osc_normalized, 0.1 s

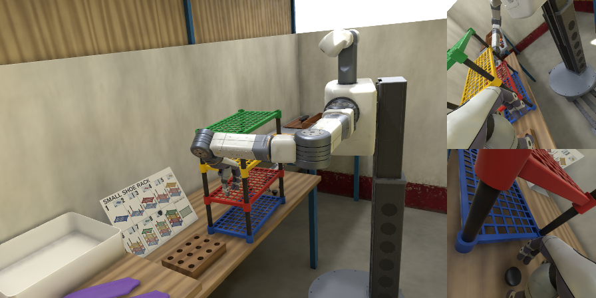R 427 -268 41, 0 0 -100, 82 57 0, 52, tips 15 13 125, 24 80 126, 6 80 125, -10 40 66, -21 39 59. L 420 449 361, 0 0 -100, 22 97 0, 34, tips 15 -22 124, 24 -71 125, 6 -71 125, -10 -41 66, -21 -39 59. Base. Camera 50 1474 848, 33 -89 -30, -94 -32 -10

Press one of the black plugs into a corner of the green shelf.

[0.001, -0.001, -0.019, 0.000, 0.000, 0.000, 0.08, 0.000, 0.006, 0.000, 0.000, -0.007, 0.000, 0.000, -0.007, 0.000, 0.000, 0.000, 0.000, 0.000, 0.000, 0.000, 0.000, 0.000, 0.000, 0.000, 0.000, 0.000, 0.29, 0.000, 0.000, 0.000, 0.000, 0.000, 0.000, 0.000, 0.000, 0.000, 0.000, 0.000, 0.000, 0.000, 0.000, 0.000, 0.000, 0.000, 0.000]
